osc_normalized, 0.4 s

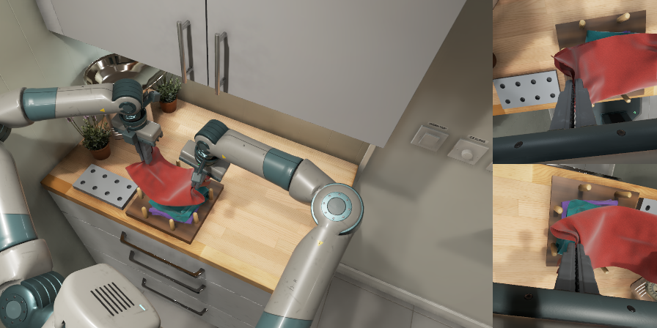R 547 110 172, 4 25 -97, -1 97 25, 2. L 544 280 199, 5 0 -100, 1 -100 0, 4. Base. Camera 17 -230 1092, 57 20 -79, 41 -91 6

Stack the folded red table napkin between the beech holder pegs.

[0.004, 0.108, -0.126, 0.080, 0.019, 0.002, 1.00, 0.006, 0.043, 0.014, 0.012, 0.020, -0.003, 0.93, 0.000, 0.000, 0.000]
